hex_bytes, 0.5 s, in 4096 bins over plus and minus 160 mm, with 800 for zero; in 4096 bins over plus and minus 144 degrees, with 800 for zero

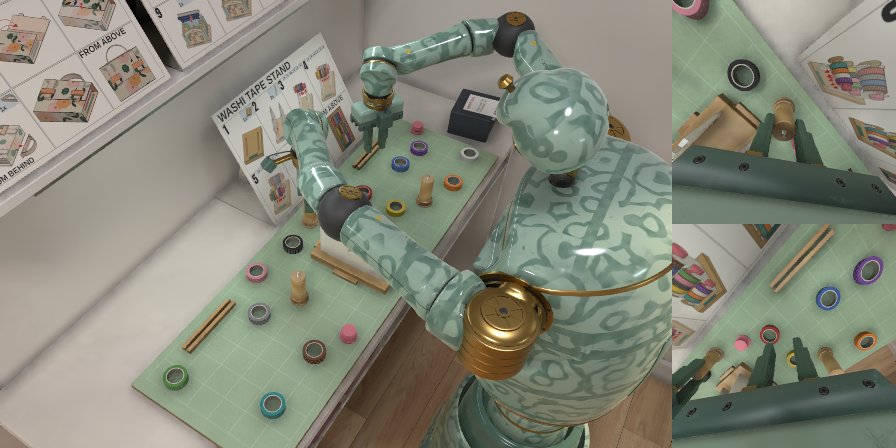R 96 905 1103, 0 100 0, 89 0 46, 26. L -57 967 974, 0 100 0, -6 0 100, 28. Base. Camera 1048, 0 73 68, 100 0 0

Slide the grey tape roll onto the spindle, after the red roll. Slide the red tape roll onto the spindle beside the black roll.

8048008048008008007557FB80A8018047FE80074E800800800
